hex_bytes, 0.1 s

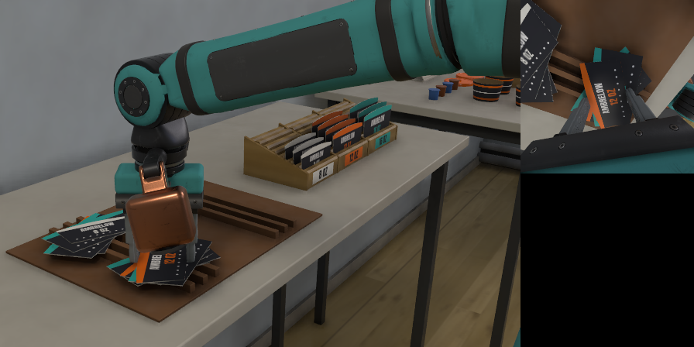R -123 401 776, 0 100 0, 100 0 6, 65. Camera 430, 1 34 94, 100 -2 0

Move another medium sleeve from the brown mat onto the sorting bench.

7FD7FE7DA8008008007A5
